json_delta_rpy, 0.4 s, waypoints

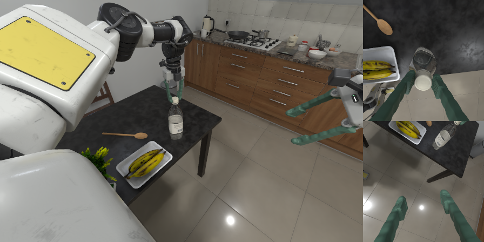R 617 35 440, 8 51 -86, 75 53 39, 70. L 671 562 281, 0 0 -100, 96 -30 0, 34. Head 42 41. Camera 163 56 739, 56 51 -65, 67 -74 0

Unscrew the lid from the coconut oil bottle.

{"right": {"position": {"x": 1.0, "y": 1.0, "z": 1.3}, "rotation": {"roll": 0.0, "pitch": -0.1, "yaw": 0.0}}, "left": {"position": {"x": 1.6, "y": 0.9, "z": -1.8}, "rotation": {"roll": -0.1, "pitch": 0.0, "yaw": 36.5}, "grip": 0.21}}
